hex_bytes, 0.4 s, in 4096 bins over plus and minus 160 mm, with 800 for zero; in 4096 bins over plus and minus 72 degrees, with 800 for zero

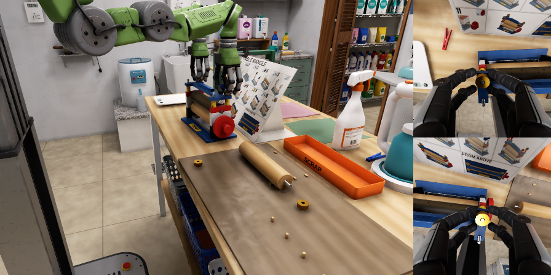R 72 253 993, 0 100 0, 55 0 -83, 20, tips 18 -18 147, 18 18 147, -18 18 147, -18 -18 147. L -33 254 1221, 0 100 0, 36 0 -93, 20, tips 18 18 147, 18 -18 147, -18 -18 147, -18 18 147. Base. Camera 443, -1 40 91, 100 1 0

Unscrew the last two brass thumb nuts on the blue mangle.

800800800800800800EE97FF8437FE8007B47FF8007BA7FF8008498037FC8077FE800800800EC28017C580280083F80180083E7FC8007AA800800800800
